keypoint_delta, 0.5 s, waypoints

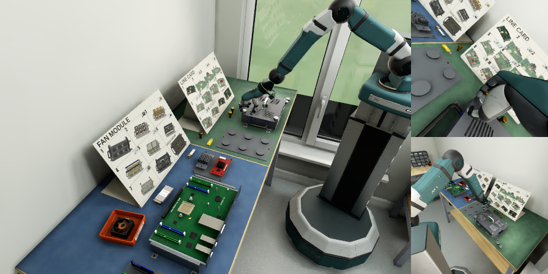R 221 763 1185, 0 100 0, -97 0 25, 16, tips 21 27 124, 16 71 125, 6 44 74. Base. Camera 832, 0 62 79, 100 0 0

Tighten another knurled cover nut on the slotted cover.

R509500529504501497497501503t494496500i498499500m500500500 B500500500
